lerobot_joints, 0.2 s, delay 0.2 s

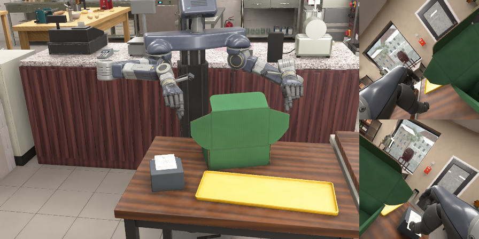R joints 55 96 -86 108 35 -53 73, 606 -188 214, 53 6 -85, 85 1 53, 41, tips 15 8 124, 14 86 125, 6 43 74, -10 40 66, -22 40 59. L joints 58 69 -60 97 54 -52 14, 628 250 214, 52 -14 -84, -82 21 -54, 41, tips 15 -9 125, 15 -85 125, 6 -44 74, -10 -40 66, -21 -39 60. Torso joints 468. Base. Camera 2000 -395 775, -91 13 -38, 16 99 -4
{"right_j1.pos": 55.4, "right_j2.pos": 96.4, "right_j3.pos": -85.7, "right_j4.pos": 107.6, "right_j5.pos": 35.5, "right_j6.pos": -53.3, "right_j7.pos": 73.4, "right_grip.pos": 43, "right_thumb_x.pos": 14.8, "right_thumb_y.pos": 8.5, "right_thumb_z.pos": 123.9, "right_index_x.pos": 14.4, "right_index_y.pos": 85.9, "right_index_z.pos": 125.4, "right_middle_x.pos": 5.9, "right_middle_y.pos": 43.4, "right_middle_z.pos": 74.2, "right_ring_x.pos": -9.8, "right_ring_y.pos": 40.1, "right_ring_z.pos": 65.8, "right_little_x.pos": -21.7, "right_little_y.pos": 39.6, "right_little_z.pos": 59.2, "left_j1.pos": 57.7, "left_j2.pos": 68.7, "left_j3.pos": -60.0, "left_j4.pos": 96.8, "left_j5.pos": 54.2, "left_j6.pos": -52.3, "left_j7.pos": 14.0, "left_grip.pos": 42, "left_thumb_x.pos": 14.7, "left_thumb_y.pos": -8.6, "left_thumb_z.pos": 124.7, "left_index_x.pos": 15.2, "left_index_y.pos": -84.9, "left_index_z.pos": 125.2, "left_middle_x.pos": 6.3, "left_middle_y.pos": -43.5, "left_middle_z.pos": 73.9, "left_ring_x.pos": -9.9, "left_ring_y.pos": -40.3, "left_ring_z.pos": 66.0, "left_little_x.pos": -21.3, "left_little_y.pos": -39.2, "left_little_z.pos": 59.7, "t1.pos": 468.3, "forward.pos": 0.0, "left.pos": 0.0, "turn_left.pos": 0.0}

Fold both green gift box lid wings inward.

{"right_j1.pos": 47.0, "right_j2.pos": 97.3, "right_j3.pos": -88.9, "right_j4.pos": 87.6, "right_j5.pos": 39.1, "right_j6.pos": -42.7, "right_j7.pos": 64.7, "right_grip.pos": 42, "right_thumb_x.pos": 14.8, "right_thumb_y.pos": 8.7, "right_thumb_z.pos": 123.9, "right_index_x.pos": 14.4, "right_index_y.pos": 85.7, "right_index_z.pos": 125.5, "right_middle_x.pos": 5.9, "right_middle_y.pos": 43.4, "right_middle_z.pos": 74.3, "right_ring_x.pos": -9.9, "right_ring_y.pos": 40.1, "right_ring_z.pos": 65.8, "right_little_x.pos": -21.3, "right_little_y.pos": 39.7, "right_little_z.pos": 58.7, "left_j1.pos": 44.7, "left_j2.pos": 73.8, "left_j3.pos": -58.8, "left_j4.pos": 78.4, "left_j5.pos": 47.1, "left_j6.pos": -47.6, "left_j7.pos": 17.7, "left_grip.pos": 42, "left_thumb_x.pos": 14.7, "left_thumb_y.pos": -8.5, "left_thumb_z.pos": 124.7, "left_index_x.pos": 15.2, "left_index_y.pos": -85.0, "left_index_z.pos": 125.1, "left_middle_x.pos": 6.3, "left_middle_y.pos": -43.5, "left_middle_z.pos": 74.0, "left_ring_x.pos": -9.9, "left_ring_y.pos": -40.3, "left_ring_z.pos": 66.0, "left_little_x.pos": -21.0, "left_little_y.pos": -39.2, "left_little_z.pos": 59.8, "t1.pos": 467.6, "forward.pos": 0.2, "left.pos": 0.1, "turn_left.pos": 0.0}
